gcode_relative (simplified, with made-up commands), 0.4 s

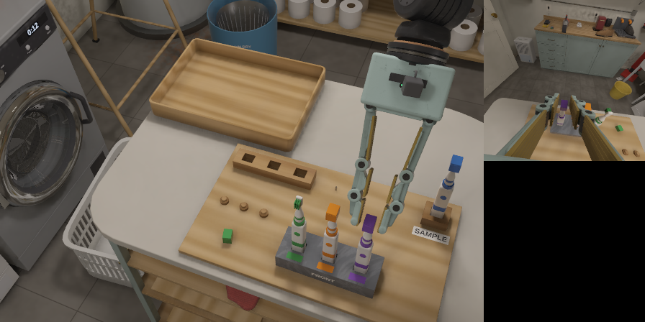R 678 235 1109, 0 71 -71, 100 0 0, 30. Camera 629 723 1839, 30 -55 -78, -91 -40 -8

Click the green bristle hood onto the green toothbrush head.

G91 G1 X11.5 Y0.6 Z23.2
